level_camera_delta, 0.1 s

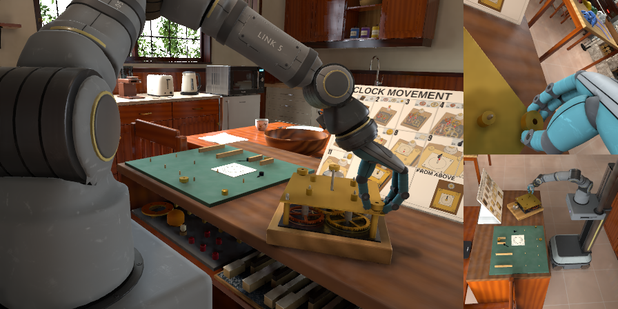R 249 226 531, -4 100 -1, 99 3 -16, 16, tips 11 23 104, 21 53 105, 6 51 105. Base. Camera 323, 0 26 97, 100 -1 0

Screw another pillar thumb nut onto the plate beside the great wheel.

R499499504498553499485t502515496i498491498m499491497 B500500500
